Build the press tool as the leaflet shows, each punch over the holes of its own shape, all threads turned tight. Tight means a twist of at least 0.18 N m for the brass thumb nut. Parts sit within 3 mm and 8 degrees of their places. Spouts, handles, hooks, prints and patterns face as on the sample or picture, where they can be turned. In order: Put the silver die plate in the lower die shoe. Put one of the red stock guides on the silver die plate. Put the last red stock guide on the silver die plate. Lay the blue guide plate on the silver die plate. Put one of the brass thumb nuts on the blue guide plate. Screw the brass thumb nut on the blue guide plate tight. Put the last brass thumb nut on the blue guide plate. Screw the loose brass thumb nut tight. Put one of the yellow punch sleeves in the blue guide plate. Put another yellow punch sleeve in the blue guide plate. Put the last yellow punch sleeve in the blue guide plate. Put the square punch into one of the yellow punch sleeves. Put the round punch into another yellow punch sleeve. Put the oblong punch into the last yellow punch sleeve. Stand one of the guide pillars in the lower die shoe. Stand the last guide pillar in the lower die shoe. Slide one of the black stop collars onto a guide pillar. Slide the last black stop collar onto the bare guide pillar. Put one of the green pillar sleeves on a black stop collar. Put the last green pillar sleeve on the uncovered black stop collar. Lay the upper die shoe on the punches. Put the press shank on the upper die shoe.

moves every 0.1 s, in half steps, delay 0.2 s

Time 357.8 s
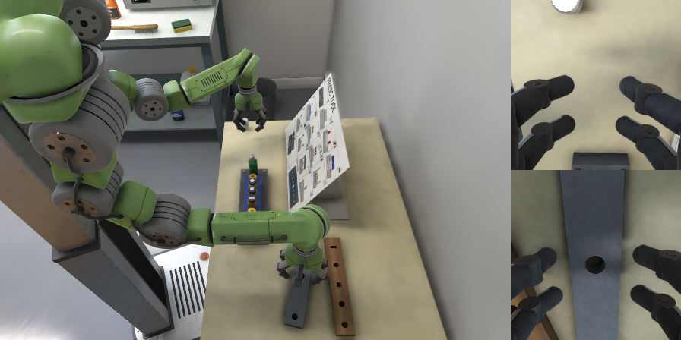C551 R520718337500600500403500524059t519462646i518537647m482537646r482463646e443651339 L484703470500600500600500499035t519526647i518475647m482475646r482525647e413646440

R497524501
R497516501
R498508499
hold
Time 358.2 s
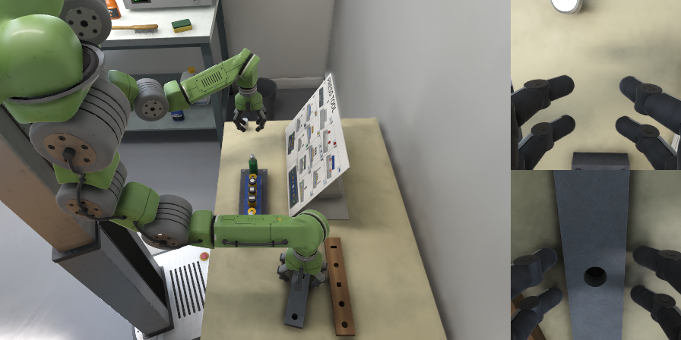C551 R520723337500600500403500524059t519462646i518537647m482537646r482463646e443651339 L484703470500600500600500499035t519526647i518475647m482475646r482525647e413646440

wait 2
R500500500t500505500i500494500m500495500r500505500
Rt500511500i500489500m500489500r500511500
Rt500512500i500488500m500488500r500512500
Rt500504499i500494499m500494499r500506499
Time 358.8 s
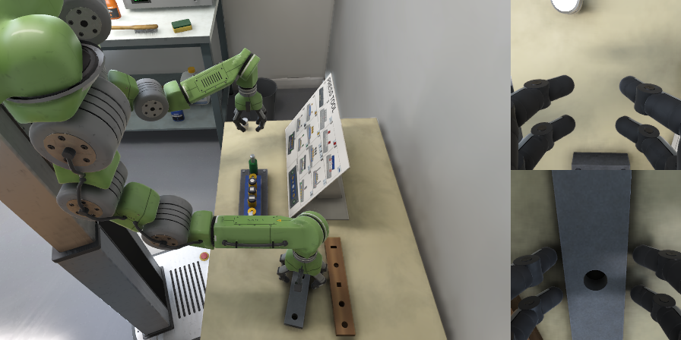C551 R520724337500600500403500524057t519463646i518536647m482537646r482463646e443652339 L484703470500600500600500499035t519526647i518475647m482475646r482525647e413646440

Rt500513496i500478493m500479494r500521494
Rt500526490i500461483m500462484r500538484
R500492500t500534485i500453475m500454476r500547475
R500482500i500454476r500546476
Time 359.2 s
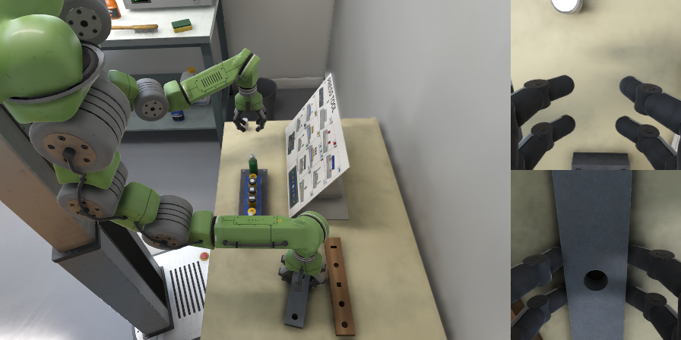C551 R520724337500600500403500524043t519470646i518529646m482530646r482470646e444652339 L484703470500600500600500499035t519526647i518475647m482475646r482525647e413646440

R500462500m500455477
R497444501
R496420503t500532486
R496406507
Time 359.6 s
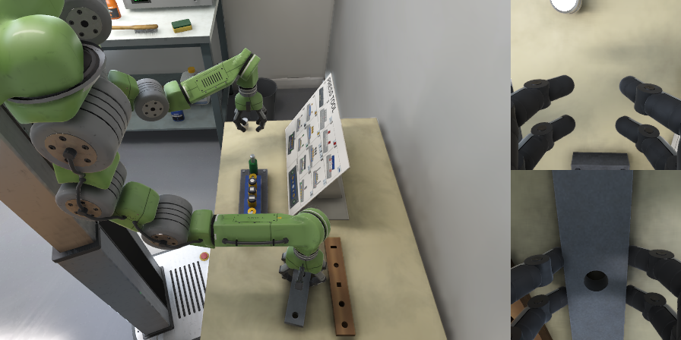C551 R520719337500600500403500524041t519471645i518529646m482529646r482471646e443651339 L484703470500600500600500499035t519526647i518475647m482475646r482525647e413646440

R489410521500498500500
R481420540499496502500
R471438564499492502500
R462456584502490501500
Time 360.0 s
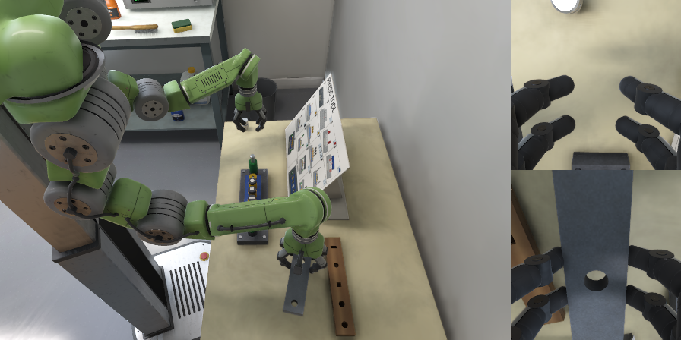C551 R518699341500600500402500522041t519471645i518529646m482529646r482471646e441646340 L484703470500600500600500499035t519526647i518475647m482475646r482525647e413646440

R453470597502490501500
R449478604500490500500
R449480609500490500500
R449482609502488501500
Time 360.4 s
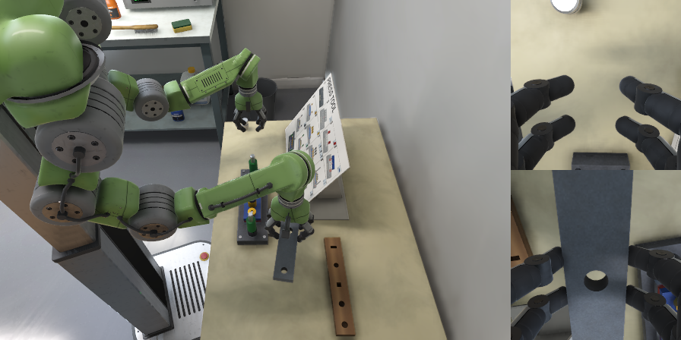C551 R511693359500600500401500516041t519471645i518529646m482529646r482471646e437644341 L484703470500600500600500499035t519526647i518475647m482475646r482525647e413646440

R450482607502488501500
R451480605502488501500
R454482596502490501500
R460484580502492501500
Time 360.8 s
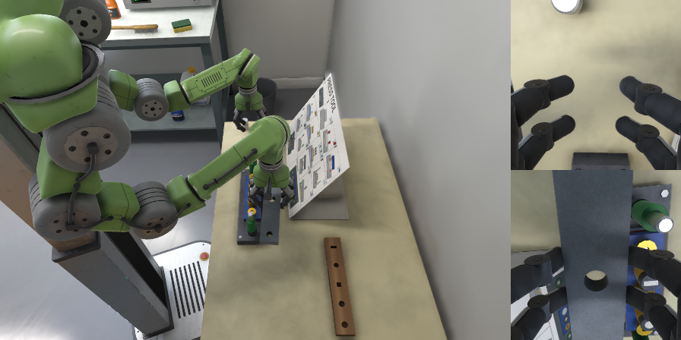C551 R500689382501600499400501507041t519471645i518529646m482529646r482471646e435644343 L484703470500600500600500499035t519526647i518475647m482475646r482525647e413646440

R472488557502494501500
R482490534502496501500
R492494516
R496496503
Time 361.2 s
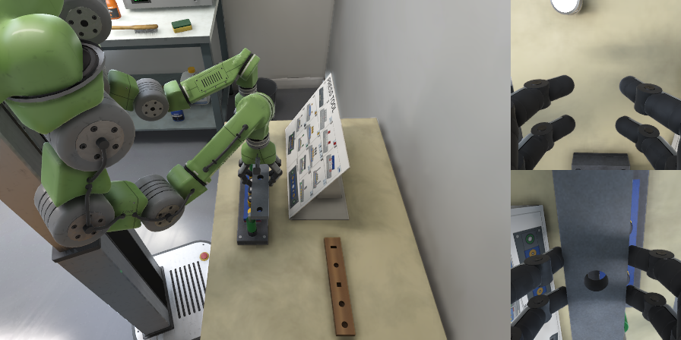C551 R493687398500600499400500502041t519471645i518529646m482529646r482471646e438643347 L484703471500600500600500499035t519526647i518475647m482475646r482525647e413646440

R499496497502500501500
hold
R496498498
R491500500
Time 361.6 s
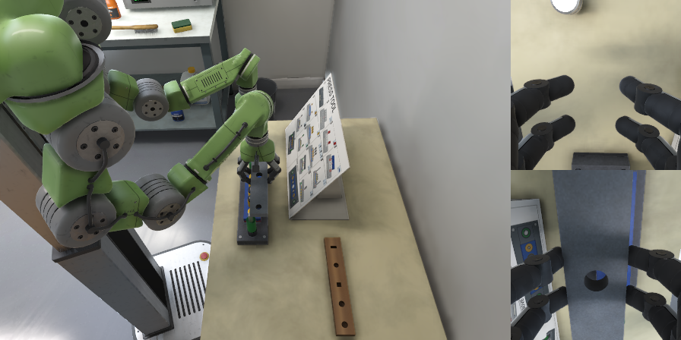C551 R492687399500600500400500501041t519471645i518529646m482529646r482471646e438643347 L484703470500600500600500499035t519526647i518475647m482475646r482525647e413646440

R484502501
R475508500
R470514500
R476514499502500501500
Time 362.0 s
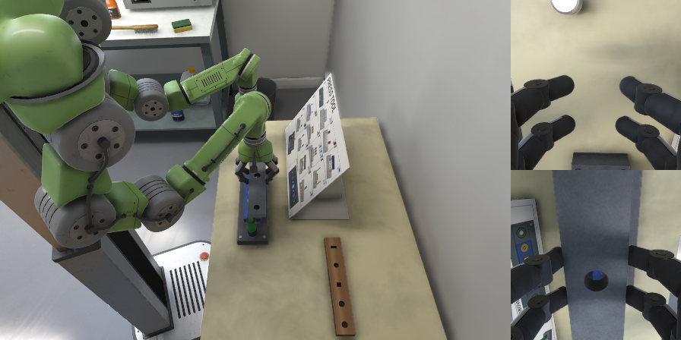C551 R490688399500600500400500502041t519471645i518529646m482529646r482471646e437644347 L484703470500600500600500499035t519526647i518475647m482475646r482525647e413646440

R485512499
R494512499
R498512499
R500508500
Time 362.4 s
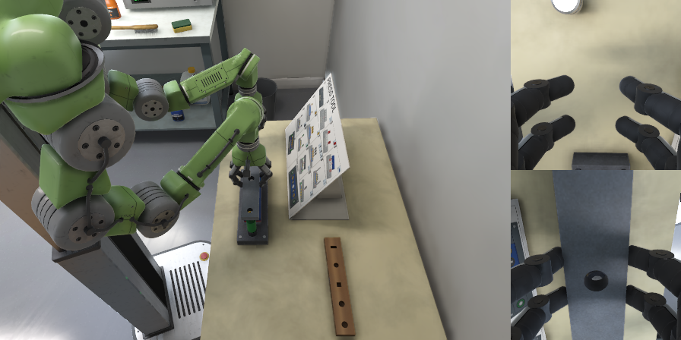C551 R486691399499600501400499502041t519471645i518529646m482529646r482471646e434646344 L484703470500600500600500499035t519526647i518475647m482475646r482525647e413646440

R498504499
R498500499500500500500
hold
hold
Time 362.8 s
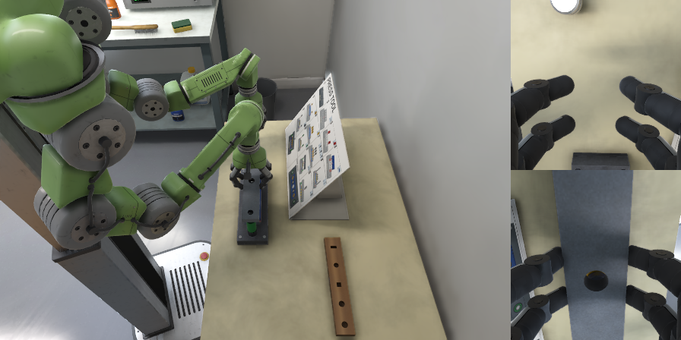C551 R486694399499600501400499502041t519471645i518529646m482529646r482471646e434647344 L484703470500600500600500499035t519526647i518475647m482475646r482525647e413646440

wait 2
R496504498
R496512498
R497518496
R497520496
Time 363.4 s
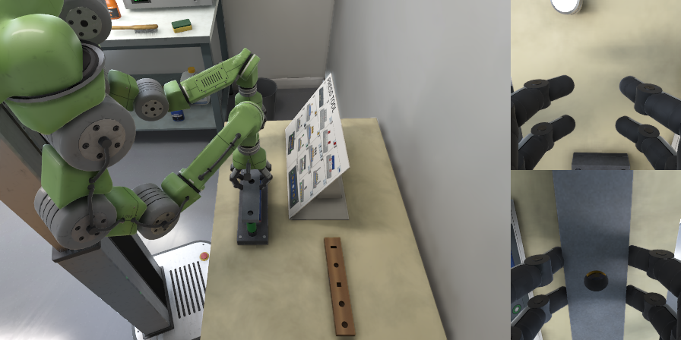C551 R486695399499600500400499502041t519471645i518529646m482529646r482471646e434647344 L484703470500600500600500499035t519526647i518475647m482475646r482525647e413646440

R496516498
R498506499
hold
hold
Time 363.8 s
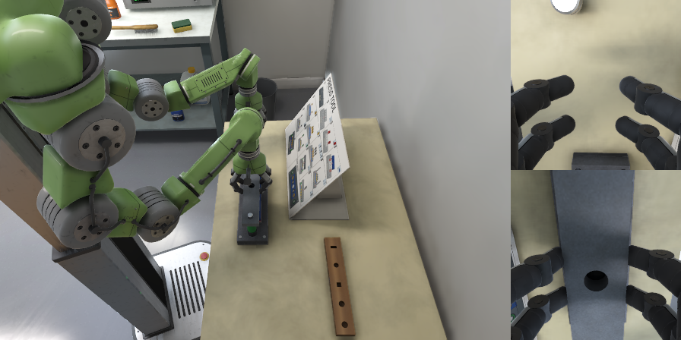C551 R486699399499600500400499502041t519472645i518529646m482529646r482471646e434649343 L484703470500600500600500499035t519526647i518475647m482475646r482525647e413646440

R498500499t500517495i500474492m500475492r500525492 L494504506t500501499i500499500m500499500r500501500
R498498499t500501500i500499500m500499500r500501500 L491508518
Rt500499500i500501500m500501500r500499500 L484516535
Rt500499500i500501500m500501500r500499500 L477522547
Rt500498500i500501500m500501500r500499500 L475524552
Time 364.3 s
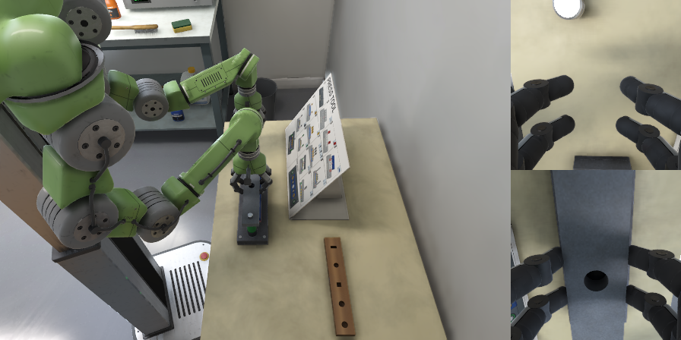C551 R486699399499600501400499502043t519471646i518530646m482530646r482471646e434649343 L483704472500600500600500499036t519526646i518474647m482474646r482526647e413647440

Rt500498500i500502500m500501500r500498500 L477522551
Rt500493500i500506500m500506500r500493500 L482518538
R498498499r500493500 L488512523
R499490497t500496500r500495500 L493504510
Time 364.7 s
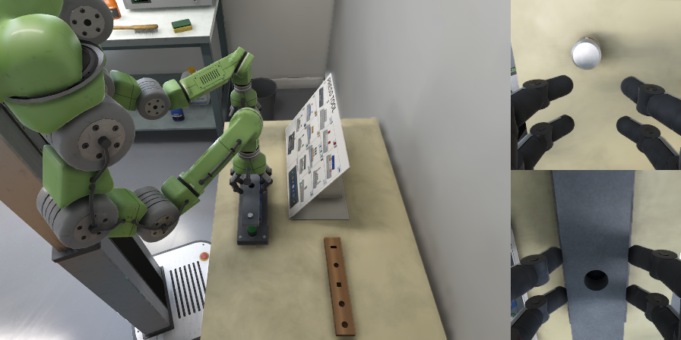C551 R486699399499600501400499502049t519468646i518532646m482532646r482468646e434649343 L478710484500600500600500499037t519527646i518474647m482474646r482526647e413648443

R500482496t500499501
R506472492
R517462484
R538462466
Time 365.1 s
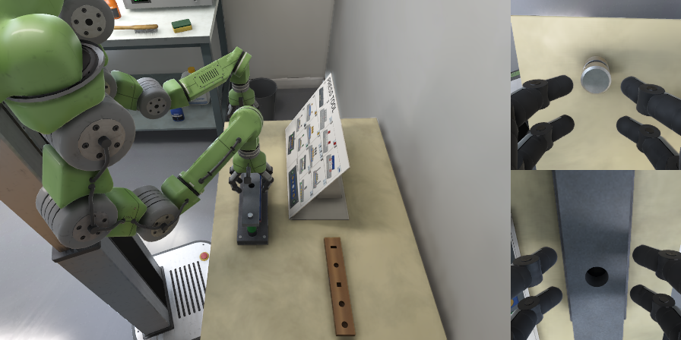C551 R486697398499600501400499502059t519462646i518537646m482537646r482462646e434648344 L477711487500600500600500499037t519527646i518474647m482474646r482526647e413648443

R558466450
R576474434
R588480424
R594482421
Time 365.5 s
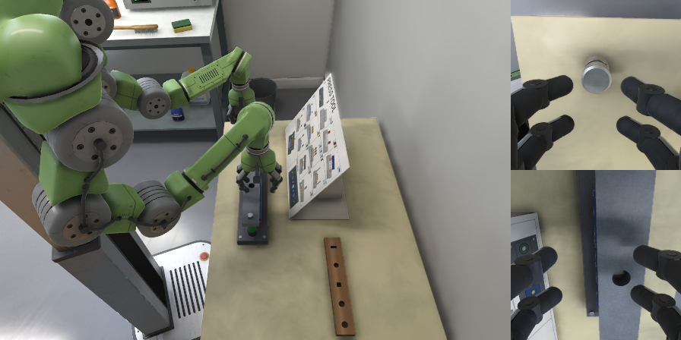C551 R494690392499600501400499502059t519462647i518537646m482537646r482462646e436645345 L477711487500600500600500499037t519527646i518474647m482474646r482526647e413648443

R598484427
R602488441497500496500
R601494459
R586506475
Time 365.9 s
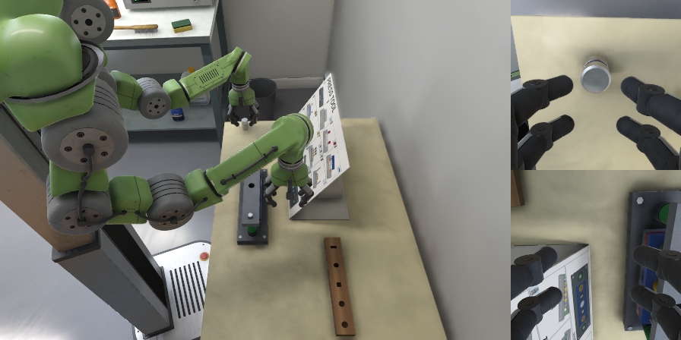C551 R515686376498600501400498502059t519462647i518537646m482537646r482462646e446641346 L477711487500600500600500499037t519527646i518474647m482474646r482526647e413648443

R566518487
R537524495
R514522499
R502514501
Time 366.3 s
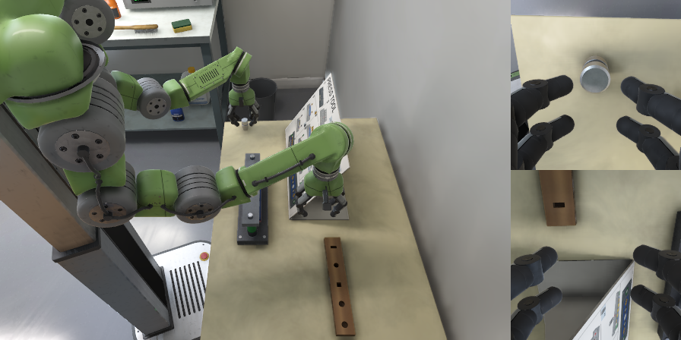C551 R534687369499600500400499502059t519462647i518537646m482537646r482462646e461639348 L477711487500600500600500499037t519527646i518474647m482474646r482526647e413648443

hold
hold
hold
L500506500
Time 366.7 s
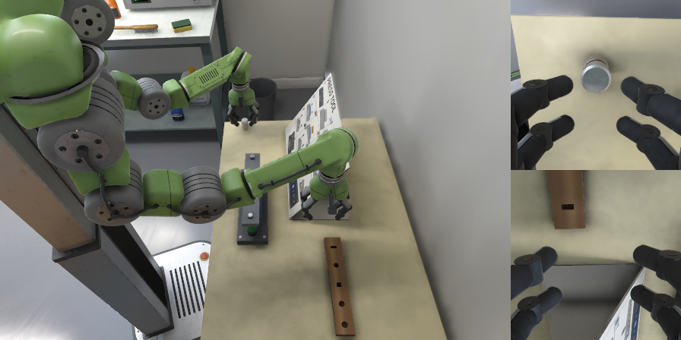C551 R536690369500600500400500502059t519462647i518537646m482537646r482462646e463640349 L477711486500600500600500499037t519527646i518474647m482474646r482526647e413648443

L500512500
L498522499
L498530499
L498526499
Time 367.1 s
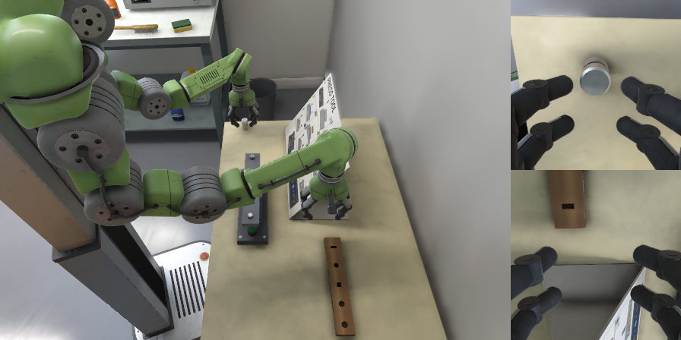C551 R536691369500600500400500502059t519462647i518537646m482537646r482462646e462640349 L477712487500600500600500499037t519527646i518474647m482474646r482526647e413648443

L497516501
L498508499
hold
hold
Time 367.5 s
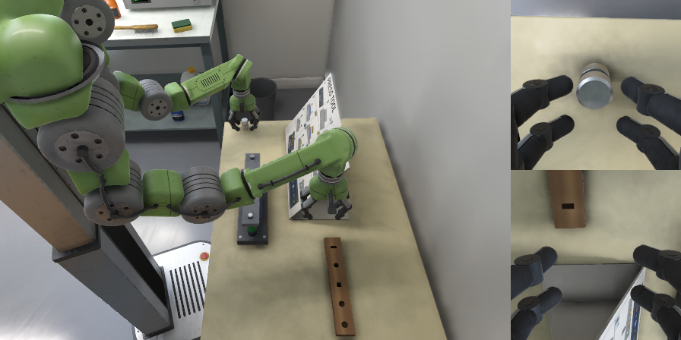C551 R536690369500600500400500502059t519462647i518537646m482537646r482462646e462640349 L477718487500600500600500499037t519527646i518474647m482474646r482526647e413650444

hold
L496500498t500495500i500506500m500505500r500494500
L496500500t500490500i500512500m500511500r500489500
L496500500t500489500i500512500m500511500r500488500
Lt500490500i500506500m500510500r500493500
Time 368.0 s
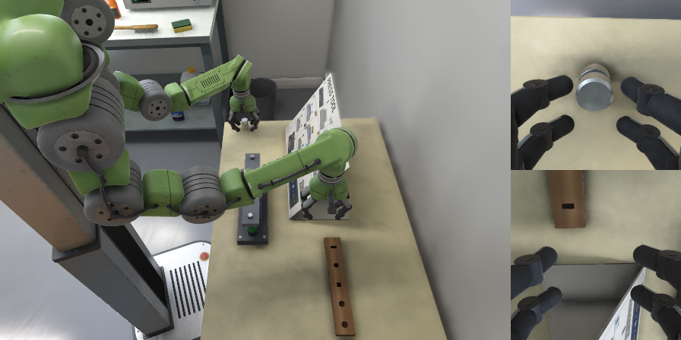C551 R536690369500600500400500502059t519462647i518537646m482537646r482462646e462640349 L477718487500600500600500499035t519526646i518475647m482475646r482525647e413650444

Lt500501500i500500499m500505500r500495500
Lt500494498i500512496m500507498r500492497
L498492499t500482491i500531485m500523488r500475487
L498480499t500470484i500544473m500536476r500463475
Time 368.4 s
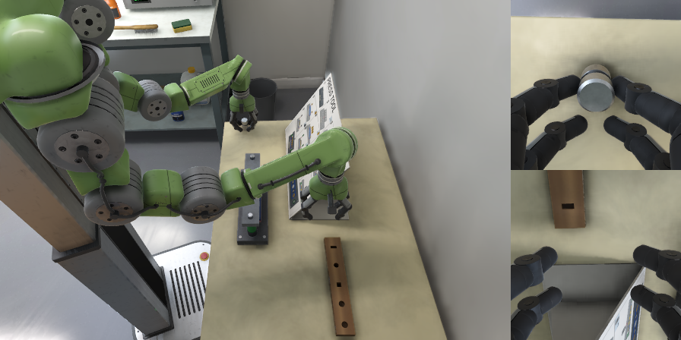C551 R536690369500600500400500502059t519462647i518537646m482537646r482462646e462640349 L477718487500600500600500499022t519518647i518480648m482486646r482515647e413650443

L500460500t499466480i500546468m500535474r500465474
L501440498r500467476
L499420493
L499408484
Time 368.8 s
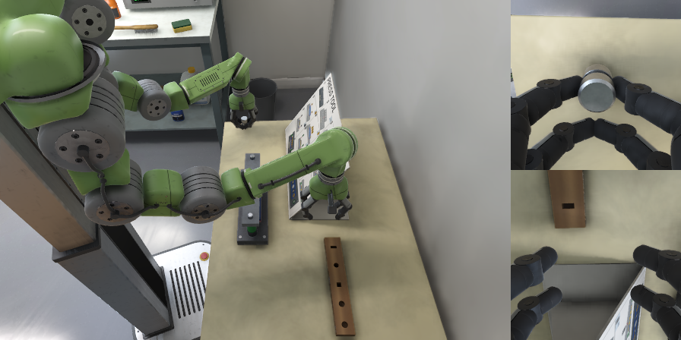C551 R536691370500600500400500502059t519462647i518537646m482537646r482462646e462640349 L477713487500600500600500499016t518516646i518484646m482495642r482504642e412648443

L503412461t501468482i500546468
L505426435
L508444409
L509460389
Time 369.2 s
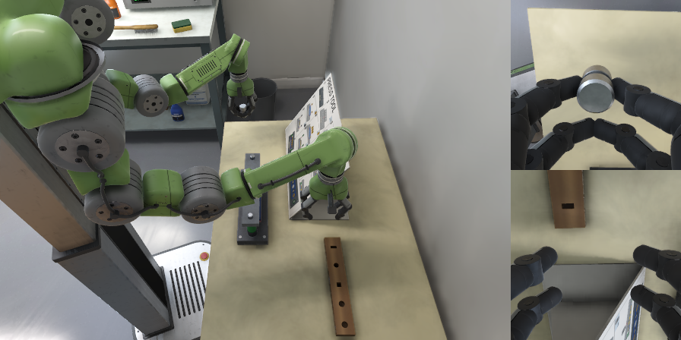C551 R536690369500600500400500502059t519462647i518537646m482537646r482462646e462640349 L477697483500600500600500499016t518516645i518484646m482495642r482504642e412644442

L510468379
L512472375
L512476375
L512478375
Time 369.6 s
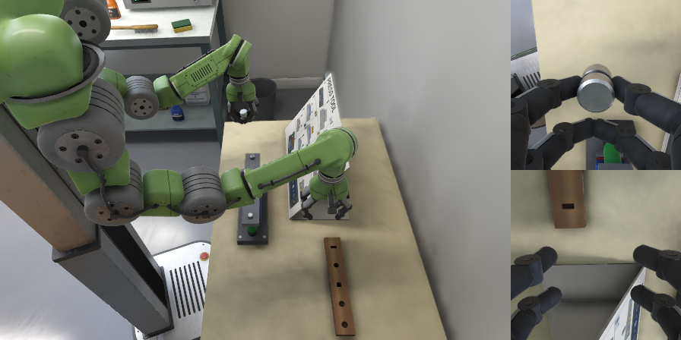C551 R536690369500600500400500502059t519462647i518537646m482537646r482462646e462640349 L480686457500600501600500499016t519516645i518484646m482495642r482504642e407642435

L510480374
L512478375
Re502502501 L512476375e524484481
L511476377e528482477
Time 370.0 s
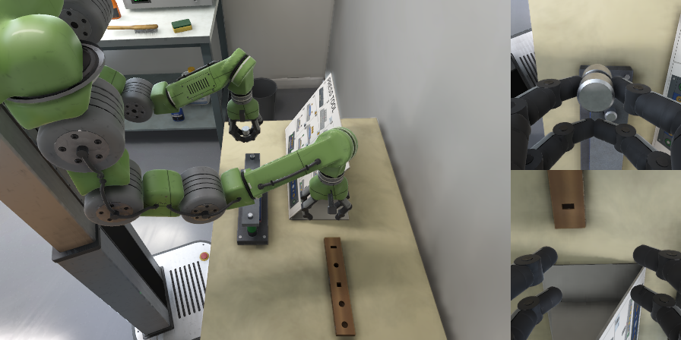C551 R536691369500600500400500502059t519462647i518537646m482537646r482462646e463640349 L482682430500600501600500499016t519516645i518484646m482495642r482504642e409641432

L508486382e532492474
L509496394e534498470
L507512418
L504526446
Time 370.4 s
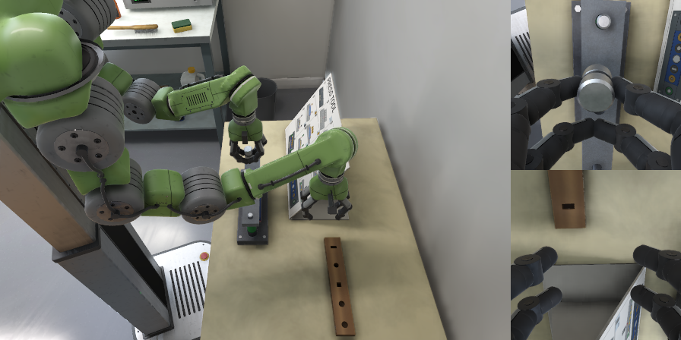C551 R536691369500600500400500502059t519462647i518537646m482537646r482462646e463641349 L485679404500600501600500499016t519516645i518484646m482495642r482504642e416638426

L500532470
L498528490
L498516499
hold
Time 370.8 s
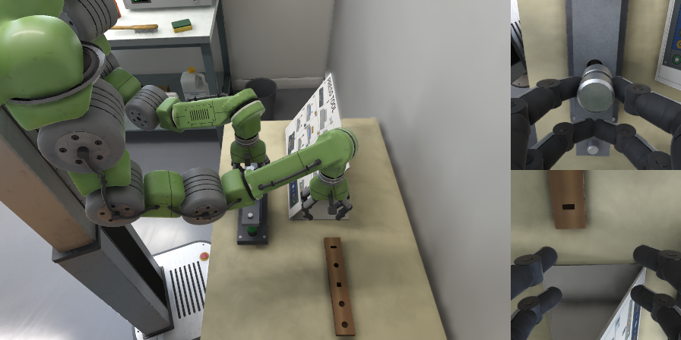C551 R536691369500600500400500502059t519462647i518537646m482537646r482462646e463641349 L486684394499600501600501499016t519516645i518484646m482495642r482504642e418641423

L497498501498500499500
hold
hold
L497502501
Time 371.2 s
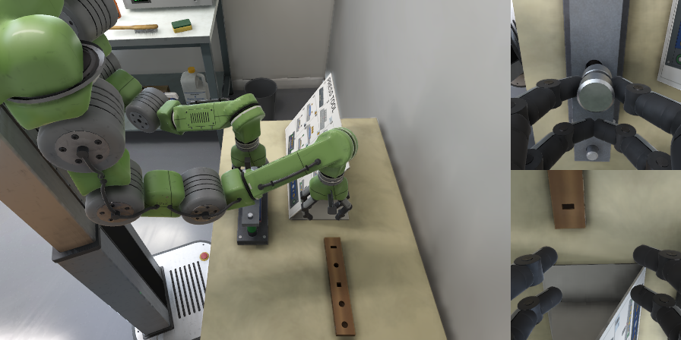C551 R536691369500600500400500502059t519462647i518537646m482537646r482462646e463641349 L486686394500600500600500499016t519516645i518484646m482495642r482504642e418643424

L496506500501500503500
L496510500500500504500
L496512500500500504500
L497512501
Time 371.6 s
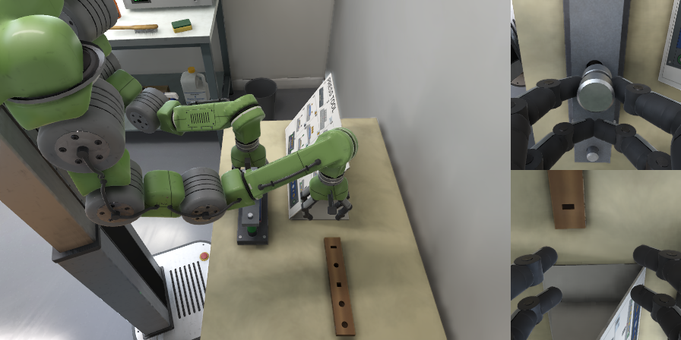C551 R536691369500600500400500502059t519462647i518537646m482537646r482462646e463641349 L486687394499600500600501499016t519516645i518484646m482495642r482504642e418643424

L497512501
L497512501
L497510501
L497510501
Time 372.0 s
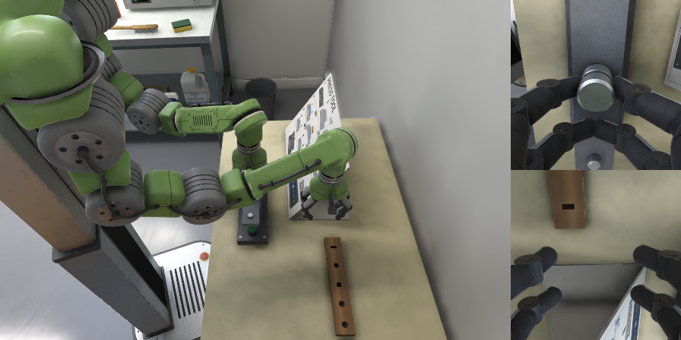C551 R536691369500600500400500502059t519462647i518537646m482537646r482462646e463641349 L486690394497600500600503499016t519516645i518484646m482495642r482504642e418644423

L497510501
hold
hold
L497508501
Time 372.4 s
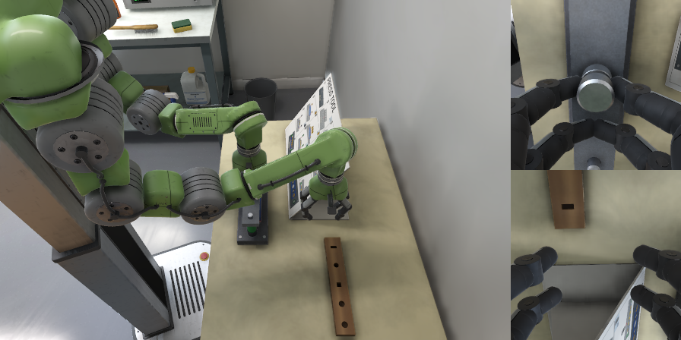C551 R536690369500600500400500502059t519462647i518537646m482537646r482462646e463641349 L486691394497600500600503499016t519516645i518484646m482495642r482504642e418644423

L496512503
L495516502
L495518502
L495518502
L495516502
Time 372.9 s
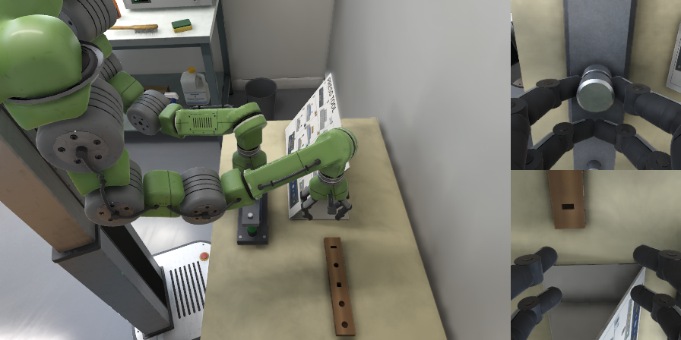C551 R536690369500600500400500502059t519462647i518537646m482537646r482462646e463641349 L486692394497600500600503499016t519516645i518484646m482495642r482504642e418645424

hold
hold
hold
L495508502t499475488i500537479m500526483r500475484
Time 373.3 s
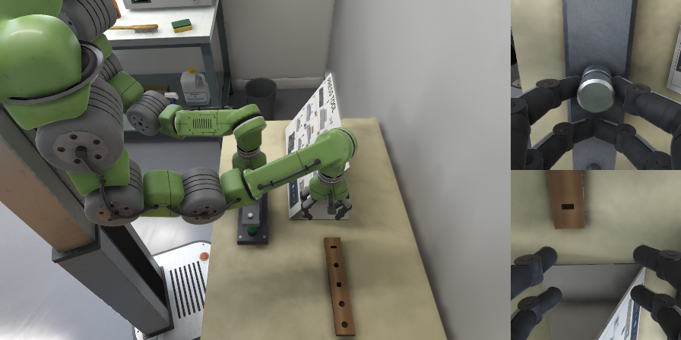C551 R536690369500600500400500502059t519462647i518537646m482537646r482462646e463641349 L486693394498600500600502499016t519516645i518484646m482495642r482504642e418645424

L497500501t500491497i500514495m500510496r500491496
L497500501t500501500i500500501m500500501r500500501
L497500501t500501500i500499500m500499500r500501500
Lt500502499i500499499m500499499r500501499
Lt500502500i500499499m500499499r500501499
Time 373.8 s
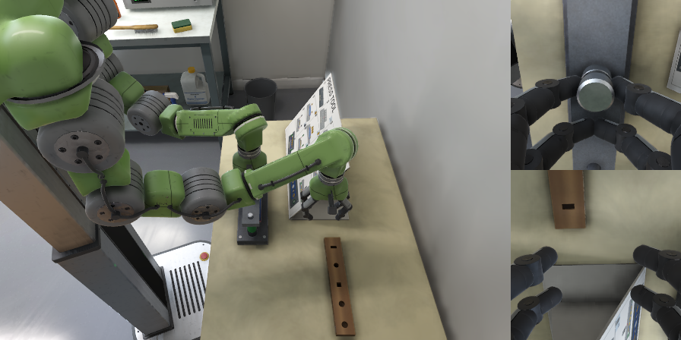C551 R536691369500600500400500502059t519462647i518537646m482537646r482462646e463641349 L486693394497600500600503499020t519518646i518482647m482493644r482506643e418645424

Lt500505500i500495500m500493501r500507501
L497498501t500513501i500488500m500483503r500518503
L497492501t499518501i500483500m500476503r500525504
L497482501t499519501i500482500m500475502r500527503
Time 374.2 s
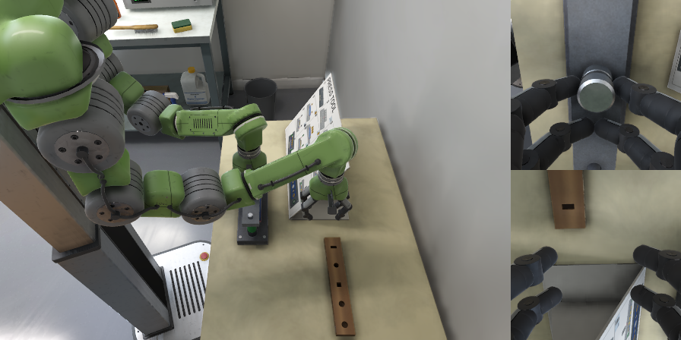C551 R536690369500600500400500502059t519462647i518537646m482537646r482462646e463641349 L486693394497600500600503499025t519521646i518480646m482491643r482508643e418645424

L504466502t500514500i500486500m500479501r500521501
L512452507t500506500i500491500r500513500
L535448514r500507500
L560452523
